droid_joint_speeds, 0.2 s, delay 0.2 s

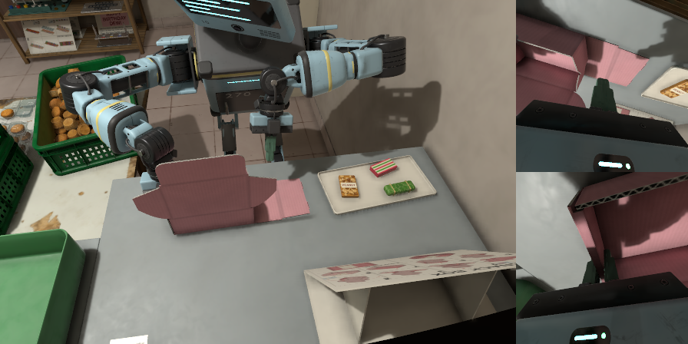R joints 145 51 -107 103 91 -76 49, 579 -276 45, 26 1 -96, -3 100 0, 9. L joints 151 20 -96 114 87 -78 98, 486 11 121, 46 -10 -88, -2 99 -12, 0. Torso joints 301. Base. Camera 1121 -85 808, -64 6 -76, 12 99 -2

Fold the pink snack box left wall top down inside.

[0.01, 0.00, 0.00, 0.01, 0.00, -0.01, 0.02, 1.00, 0.00, 0.20, -0.06, 0.52, -0.31, 0.06, 0.44, 1.00, 0.000, 0.000, 0.000, 0.00]
